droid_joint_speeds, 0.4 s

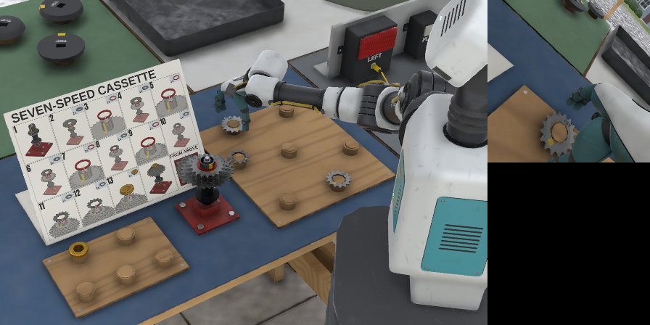R joints 8 50 64 32 -47 32, 410 -682 46, 1 -1 -100, 73 -68 1, 83, tips 15 -2 124, 23 96 126, 6 96 125, -10 40 66, -21 39 60. Torso joints 430. Base. Camera 226 955 1296, 7 -76 -65, -99 -12 3

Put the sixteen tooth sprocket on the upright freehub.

[0.05, -0.08, -0.13, -0.04, 0.08, -0.07, 0.14, 0.000, 0.000, 0.000, 0.000, 0.000, 0.000, 0.000, 0.000, 0.000, 0.000, 0.000, 0.000, 0.000, 0.000, 0.000, 0.000, 0.000, 0.000, 0.000]
